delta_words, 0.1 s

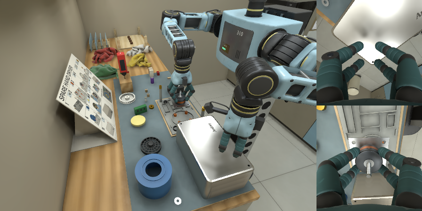R 86 448 631, 0 100 2, 98 -1 20, 29, tips 19 -23 130, 19 22 130, -19 24 131, -19 -25 131. L 194 397 310, 0 100 0, 50 0 87, 19, tips 19 18 131, 19 -18 131, -19 -17 131, -19 17 131. Base. Camera 1440, -2 62 79, 100 3 0

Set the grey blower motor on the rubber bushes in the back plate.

R right 16 down 40 near 25 tipnear 1 ccw 3 close 15t499508498i500488496m500485495r500515495 L right 0 close 1t500500500i500500500m500500500r500500500 B500500500
